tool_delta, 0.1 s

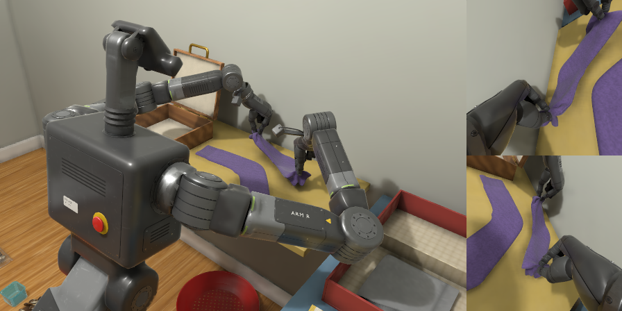R 219 659 1015, 0 100 -3, 0 3 100, 0, tips 14 38 125, 17 52 126, 6 44 64, -10 41 58, -21 40 52. L 112 659 1254, -2 99 14, -100 -2 1, 0, tips 14 -35 125, 17 -50 125, 6 -44 63, -10 -41 57, -22 -41 52. Base. Camera 733, 2 52 85, 100 -3 0

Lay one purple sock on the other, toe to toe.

R524484481505501499500t502521492i503481492m500500499r500500500l500501499 L509509480497500499500t503479493i504518492m500500500r500499499l500500500 B500500500
